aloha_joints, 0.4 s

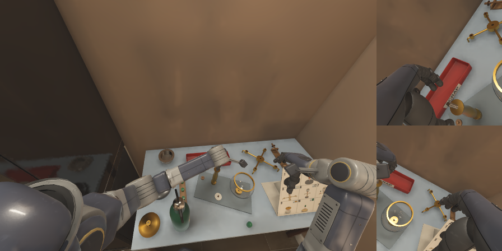R joints 21 26 -10 117 18 -106 -11, 463 -233 423, 0 0 -100, 98 20 0, 96, tips 15 -12 123, 21 106 124, 4 106 125, -13 107 122, -28 104 102. L joints 4 37 -55 73 2 -70 49, 557 -9 252, 0 0 -100, -100 5 0, 61, tips 15 -9 125, 24 -85 126, 6 -85 125, -10 -41 66, -21 -39 59. Torso joints 781. Base. Head 18 43. Camera 113 24 908, 70 22 -68, 30 -95 0
[0.065, 0.644, -0.953, 1.272, 0.041, -1.222, 0.847, 0.64, 0.015, -0.009, 0.125, 0.024, -0.085, 0.126, 0.006, -0.085, 0.125, -0.010, -0.041, 0.066, -0.021, -0.039, 0.059, 0.364, 0.449, -0.172, 2.040, 0.315, -1.852, -0.199, 1.00, 0.015, -0.012, 0.123, 0.021, 0.106, 0.124, 0.004, 0.106, 0.125, -0.013, 0.107, 0.122, -0.028, 0.104, 0.102, 0.781, 0.000, 0.000, 0.000, 0.308, 0.746]

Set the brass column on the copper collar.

[0.052, 0.614, -0.956, 1.189, 0.010, -1.127, 0.869, 0.55, 0.015, -0.013, 0.125, 0.024, -0.080, 0.126, 0.006, -0.080, 0.125, -0.010, -0.041, 0.066, -0.020, -0.039, 0.059, 0.364, 0.449, -0.172, 2.040, 0.315, -1.851, -0.199, 1.00, 0.015, -0.012, 0.123, 0.021, 0.106, 0.124, 0.004, 0.106, 0.125, -0.013, 0.107, 0.122, -0.028, 0.104, 0.102, 0.781, 0.000, 0.000, 0.000, 0.308, 0.746]
